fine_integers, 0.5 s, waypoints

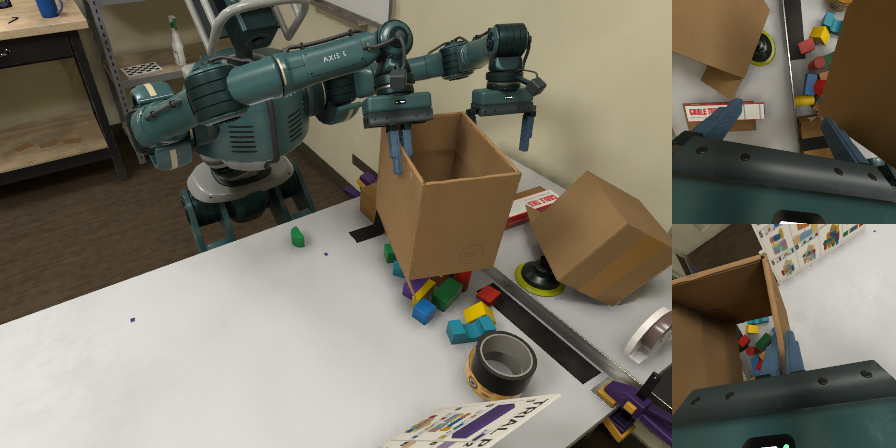R 481 97 327, 52 -19 -83, -34 -94 0, 6. L 454 374 270, 24 -9 -97, -35 -94 0, 110. Base. Camera 999 -353 744, -67 41 -63, 52 85 0
48051,9667,32673,28724,-5036,8671,607,45375,37433,27043,30215,-5450,3994,11000,0,0,0

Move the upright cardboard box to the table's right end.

47722,-3967,34252,29096,-4189,8781,48,45387,37354,27066,30226,-5455,3989,11000,44,-1,-2
